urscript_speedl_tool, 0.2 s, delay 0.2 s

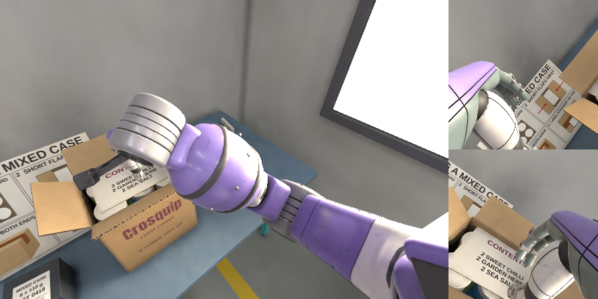R -190 319 301, -13 98 16, -62 -21 76, 33, tips 15 23 124, 24 71 125, 6 71 126, -10 40 66. L -444 194 211, 0 100 0, 30 0 -95, 72, tips 15 -3 125, 24 -91 126, 6 -90 125, -10 -40 66. Base. Head -25 42. Camera 676, 0 67 74, 100 0 0

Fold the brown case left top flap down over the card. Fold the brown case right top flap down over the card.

speedl(in_tool([0.000, 0.000, 0.000, 0.00, 0.00, 0.00]), a=5) # right
rq_move(166) # right
set_thumb([0.000, 0.000, 0.000]) # right
set_index([0.000, 0.000, 0.000]) # right
set_middle([0.000, 0.000, 0.000]) # right
set_ring([0.000, 0.000, 0.000]) # right
speedl(in_tool([0.000, 0.000, 0.000, 0.00, 0.00, 0.00]), a=5) # left
rq_move(1) # left
set_thumb([-0.007, 0.085, -0.017]) # left
set_index([-0.007, -0.093, -0.033]) # left
set_middle([-0.002, -0.070, -0.020]) # left
set_ring([-0.005, -0.022, 0.087]) # left
set_base([0.000, 0.000, 0.00])
set_head([0.00, 0.00])
